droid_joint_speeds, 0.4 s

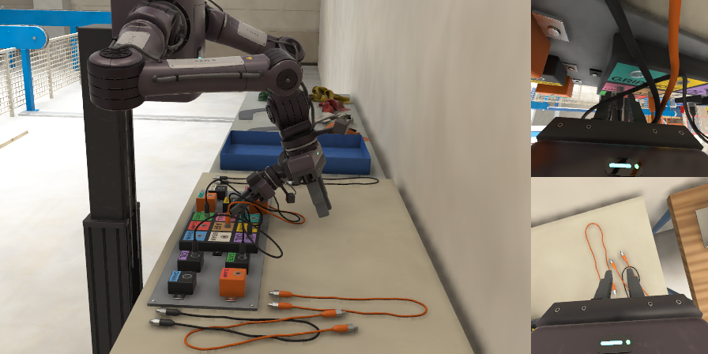R joints -15 78 13 116 -73 -23 -62, 442 -417 251, 37 -6 -93, -17 -99 0, 25. L joints 70 19 -128 84 -53 37 -12, 214 75 54, -76 -22 -61, 26 -97 2, 28. Torso joints 926. Base. Camera 385 -1541 670, -5 95 -31, 100 6 2

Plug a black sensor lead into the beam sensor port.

[0.00, 0.00, 0.00, 0.00, 0.00, 0.00, 0.00, 0.77, 0.30, 0.14, 0.05, 0.16, -0.19, 0.17, -0.04, 0.74, 0.000, 0.000, 0.000, 0.000]
